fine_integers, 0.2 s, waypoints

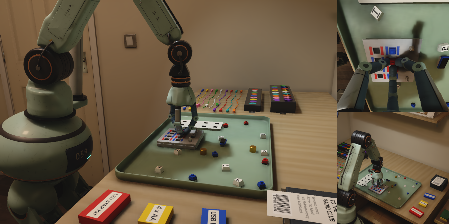R 393 78 39, 0 0 -100, 87 -50 0, 8, tips 0 -15 146, 12 7 146, -7 4 143. Base. Camera 644 -768 352, -32 91 -27, 95 32 -4
39299,7798,3925,-27138,-15756,55,835,0,-1478,14641,1185,722,14594,-663,425,14335,0,0,0

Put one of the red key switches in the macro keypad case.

39317,7804,3961,-27150,-15727,-33,1087,0,-1681,14589,1392,826,14601,-863,575,14335,0,23,-3
